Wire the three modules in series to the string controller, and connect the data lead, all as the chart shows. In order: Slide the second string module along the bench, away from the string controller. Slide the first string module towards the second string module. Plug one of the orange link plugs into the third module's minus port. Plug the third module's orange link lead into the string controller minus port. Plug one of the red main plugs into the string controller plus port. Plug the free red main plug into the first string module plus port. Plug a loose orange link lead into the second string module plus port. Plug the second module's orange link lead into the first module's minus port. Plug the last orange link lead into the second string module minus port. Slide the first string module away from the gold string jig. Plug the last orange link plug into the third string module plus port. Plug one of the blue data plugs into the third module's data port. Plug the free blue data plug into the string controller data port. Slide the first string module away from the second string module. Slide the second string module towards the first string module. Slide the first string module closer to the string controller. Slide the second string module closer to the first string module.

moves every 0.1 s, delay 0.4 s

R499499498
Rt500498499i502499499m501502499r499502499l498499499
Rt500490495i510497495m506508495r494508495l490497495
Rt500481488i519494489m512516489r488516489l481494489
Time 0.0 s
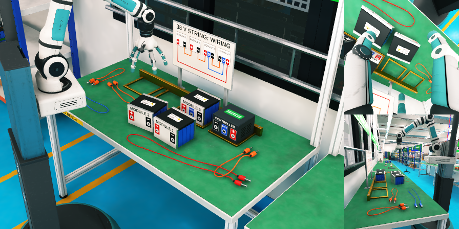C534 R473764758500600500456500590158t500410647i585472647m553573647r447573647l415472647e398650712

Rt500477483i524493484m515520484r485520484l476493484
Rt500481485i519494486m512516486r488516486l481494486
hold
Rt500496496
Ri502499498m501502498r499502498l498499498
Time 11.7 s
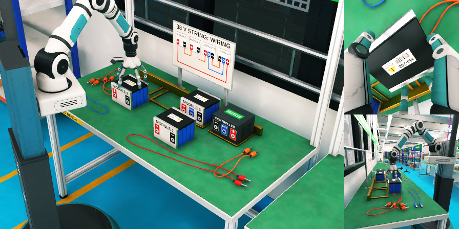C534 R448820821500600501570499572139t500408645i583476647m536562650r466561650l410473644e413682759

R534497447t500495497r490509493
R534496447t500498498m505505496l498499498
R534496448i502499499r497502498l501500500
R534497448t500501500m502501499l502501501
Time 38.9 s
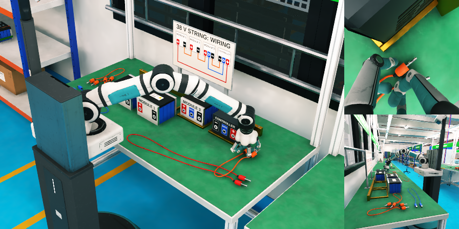C534 R592848699512596527567512427036t500474647i480507593m516521646r485520646l474492608e492744683

Rt500523487
Rt500526481m492486491r502495499
Rt500524482m493485491
Rt500522483m494483491r502492498
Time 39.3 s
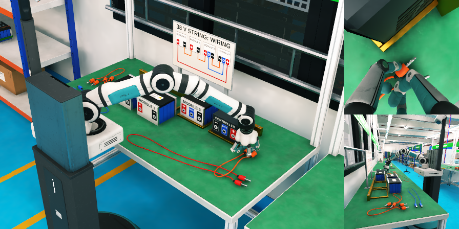C534 R592848699512596527567512427021t500487646i480507593m511516646r487519646l474492608e492744683

Rt500521484r502493498
hold
hold
R499490499
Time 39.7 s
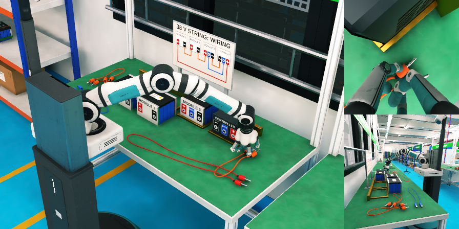C534 R592848700513596527567512427019t500492645i480507593m509518646r487520648l474492608e492743683

R496476499
R482464503
R465459508r503491497
R454460511500500499500t500518486r503492497
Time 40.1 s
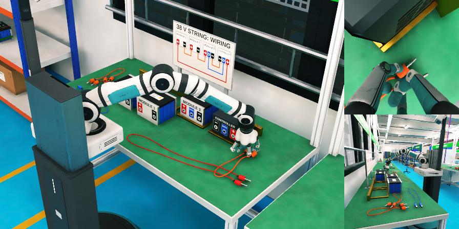C534 R592848700513596527567512427019t500492645i480507593m509518646r487520648l474492608e492743684

R449464512500500498500m494481490r503492498
R447467513
R446468513499499499500r502492498
R445472516
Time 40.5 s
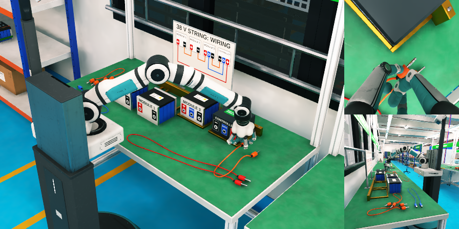C534 R585835701513595527567512427020t500494644i480507593m509519647r487523650l474492608e485730684

R444476519500500499500
R443485523500500498500
R444494527499500498500
R450507533499500498500
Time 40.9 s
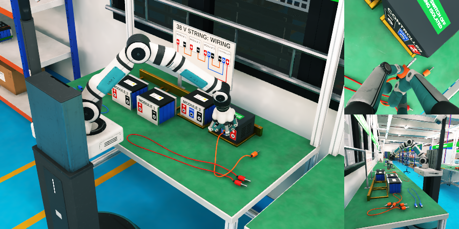C534 R562821707516595526568509427020t500494643i480507593m509520647r487524650l474492608e465708686

R457518538500500498500
R468529541500500498500
R479536542
R490539541500500499500
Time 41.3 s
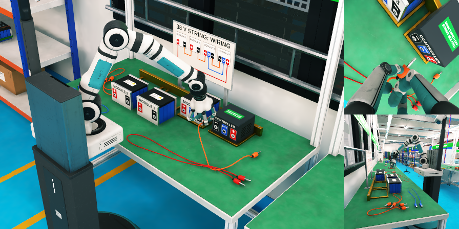C534 R538814717519595525568506427020t500495643i480507593m509520647r487524650l474492608e444696689

R498537537500500499500
R506528526500500499500
R510517516
R507507507
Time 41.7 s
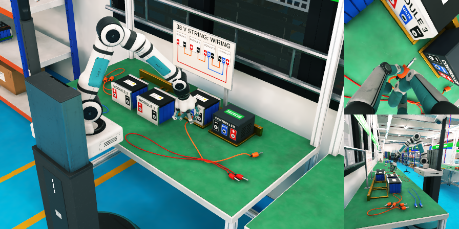C534 R525824732522594525568503427020t500495643i480507593m509520647r487524650l474492608e441696695

hold
hold
hold
R500500499
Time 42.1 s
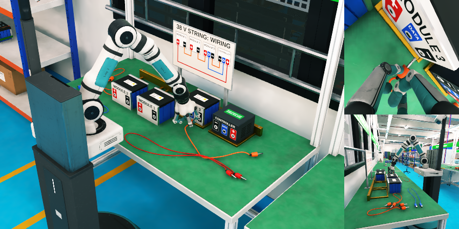C534 R525838746523594524568502426020t500495643i480507593m509520647r487524650l474492608e451702703

R501500500500501500500
R502499502501502500500
R503499503501503500500
R504499503500503501500
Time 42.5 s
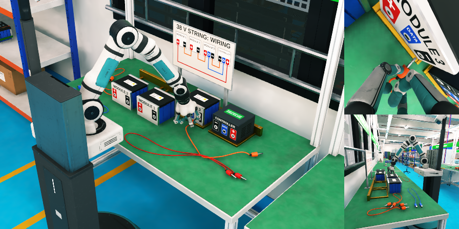C534 R526839748523594524568502427020t500495643i480507593m509520647r487524650l474492608e452702704

R504499503500503501500
R503499503501503501500
R503500503501503501500
R504500503
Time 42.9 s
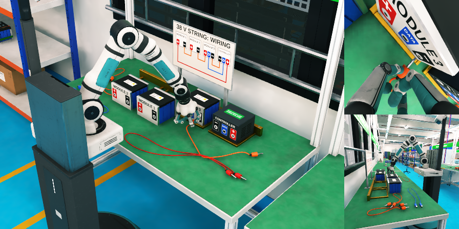C534 R527839748524594524566503425020t500495643i480507593m510520647r487524650l474492608e453703704

R505499504
R506498505
R507498505
R504500504
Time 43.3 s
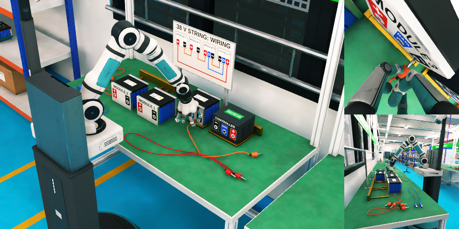C534 R529840750523594524562504422020t500495643i480507593m509520647r487524650l474492608e454704705

R503499503
R502499502
R501499501
hold
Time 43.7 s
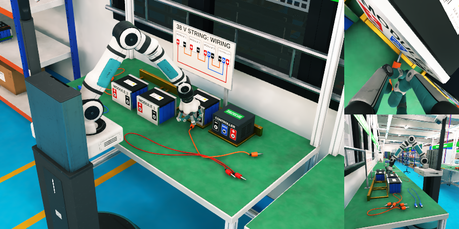C534 R531839752523594524562504422010t500504637i480507593m507512643r488518649l474492608e455705706

hold
Rt500483509m508508503r495506500
Rt500485505
Rt500485505m508509503r496506499
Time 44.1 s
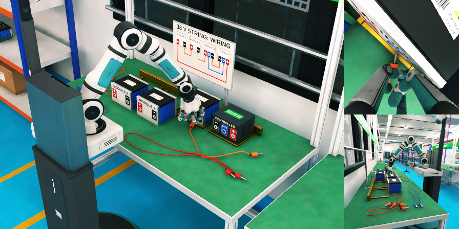C534 R532840753523594524562504422009t500504637i480507593m507512643r489516648l474492608e456706707

Rt500485503m504506502r498503499
Rt500486503m502503501
hold
hold
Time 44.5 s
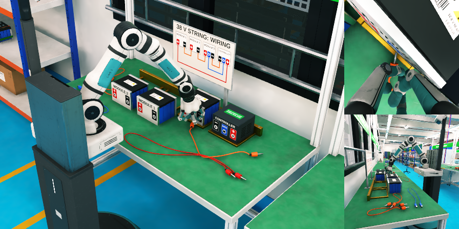C534 R532840753523594524562504422016t500494642i480507593m511515645r486519648l474492608e456706707

hold
Rt500499500
hold
Rt500499501
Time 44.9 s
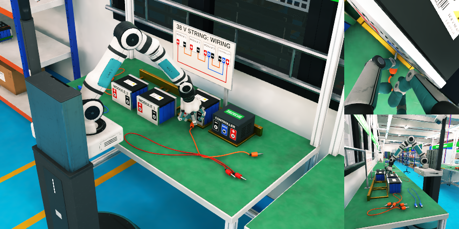C534 R532840753523594524562504422034t500478645i480507593m515521647r484522647l474492608e456706707

Rt500498501
Rt500498501
hold
R500500499
R500500498
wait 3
R495487495
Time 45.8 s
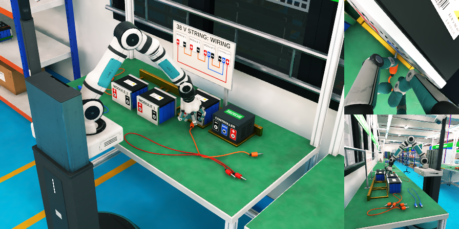C534 R532840753523594524562504422037t500474646i480507593m515521647r484522647l474492608e456706707

R490474491500498500500
R490468489500490501500
R493471488500481503500
R500480490500474504500
R505490493500470504500
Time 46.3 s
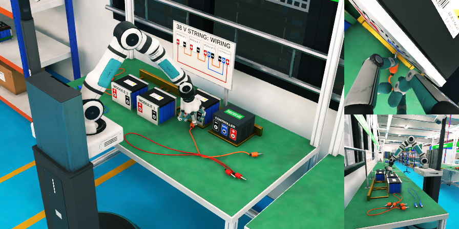C534 R532838752523594524562504422037t500474646i480507593m515521647r484522647l474492608e454704706

R506496495500469505500
R505497496499471504500
R504496496499478503500
R502497497500485502500
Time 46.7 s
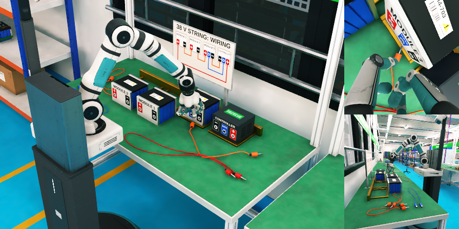C534 R529826748514595528580506440037t500474646i480507593m515521647r484522647l474492608e449700700

R500499498500492501500
R500499499
hold
hold
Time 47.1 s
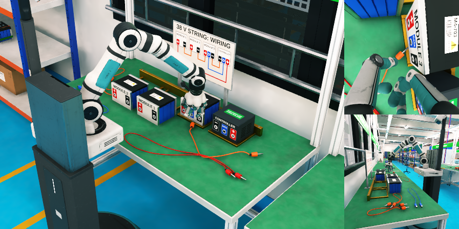C534 R531825746496595529597511477037t500474646i480507593m515521647r484522647l474492608e456704700

R497508501502504496500
R494517502504507492500
R490524503505510488500
R489528504506512485500
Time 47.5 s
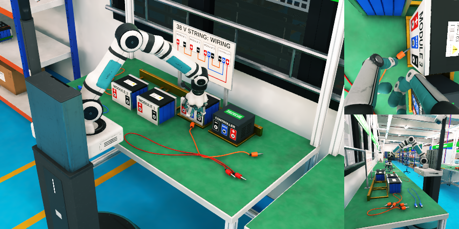C534 R531825746493595529598512484037t500474646i480507593m515521647r484522647l474492608e457705700

R490526502505511487500
R494520501504508490500
R496516502503506492500
R498516502502504495500
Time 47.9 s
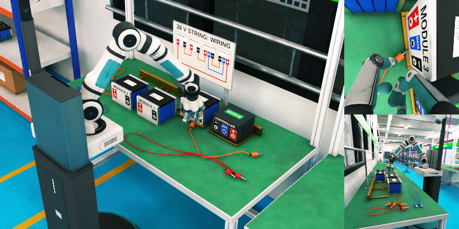C534 R529831747506594534597503475037t500474646i480507593m515521647r484522647l474492608e455703700

R501516503501502498500
R504516505500501499500
R504514506
R503509504
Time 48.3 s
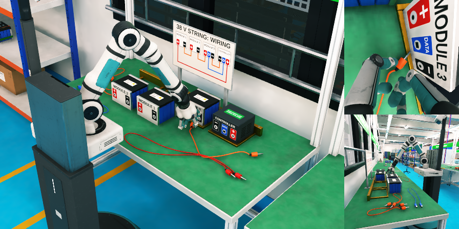C534 R527842749527589537592489461037t500474646i480507593m515521647r484522647l474492608e455703702

R501503501
hold
Rt500500501r497501502
Rt500502501m499499500r497499502
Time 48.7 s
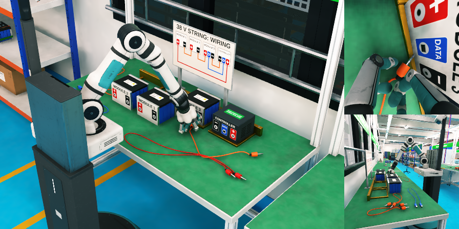C534 R528849751528589537591488460036t500474646i480507593m515521647r485521646l474492608e460707705

Rt500509503m495494500r503493500
Rm492489496r503493500
Rt500505503m492489495
Rt500501501m491488493r502496500
Rt500499501m491487491r502496500
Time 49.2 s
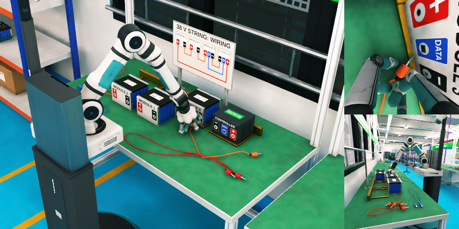C534 R528849751528588537591488460035t500475646i480507593m515521647r486521646l474492608e460708706

Rm492487491r503496500
Rm494488492r503496500
hold
hold
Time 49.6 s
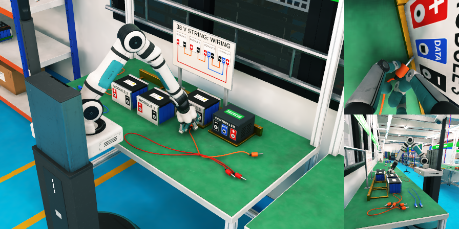C534 R528849751528588537591488460020t500483649i480507593m509514645r488516647l474492608e460708706

R496495497
R492486493
R490482490t500504499m496492495
R489484489t500506498m498494497
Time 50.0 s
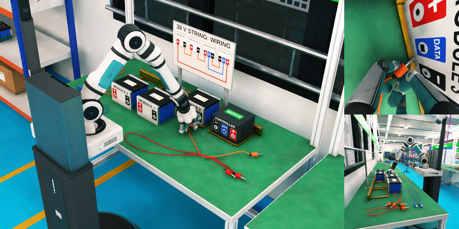C534 R529848751528588537591488460017t500482649i480507593m507512643r489513648l474492608e460708706

R493490493m499495497
hold
Rm499495497
hold
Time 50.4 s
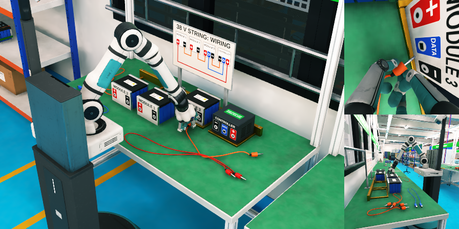C534 R526844749528588537591488460016t500477651i480507593m505509641r491511647l474492608e456704703

R499498498500501500500
R499493497500505501500
R499487497500509502500
R498483496499511503500
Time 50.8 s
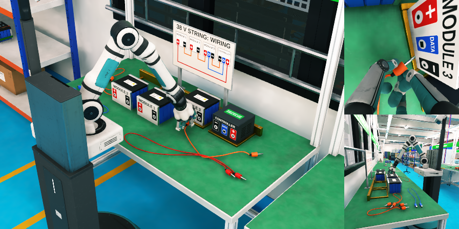C534 R524842747528588537591488460016t500478651i480507593m506509642r491511647l474492608e453703702

R498482496499512503500
R498482496499512503500
R498482496499513503500
R499482495499514503500
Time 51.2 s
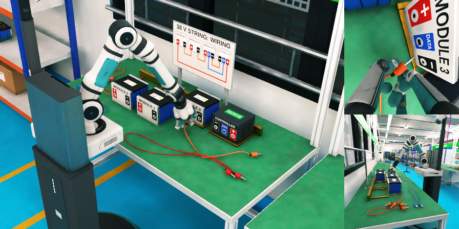C534 R524839747529589535588489454016t500478651i480507593m506509642r491511647l474492608e451701701

R499482495499514503500
R498485495499515504500
R498494494499519505500
R498505492500522505500
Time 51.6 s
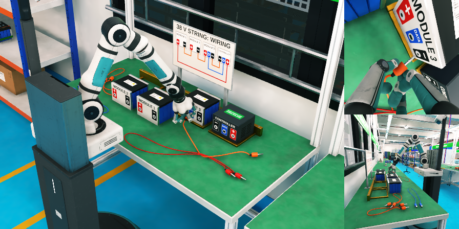C534 R524833745531591529580492441016t500478651i480507593m506509642r491512647l474492608e444697699

R498514492500524506500
R498520493500523506500
R499528494501520505500
R498533494501516504500
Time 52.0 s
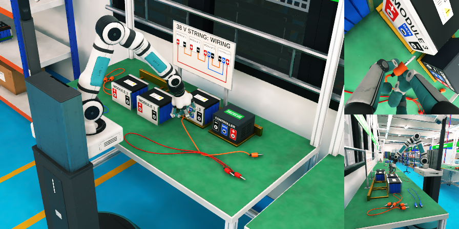C534 R523826743531593519562495422016t500478651i480507593m506509642r491512647l474492608e439696698

R499532496500509502500
R499527498500503500500
R499519499
R499511499
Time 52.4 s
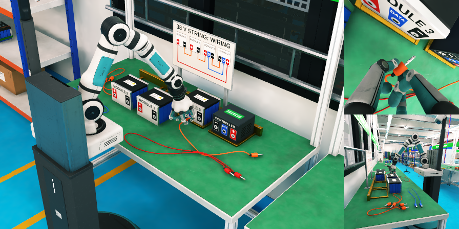C534 R522835740528595510534499406016t500478651i480507593m506509642r491512647l474492608e445699702

R499505499
hold
Rr501497500
Rr502496499
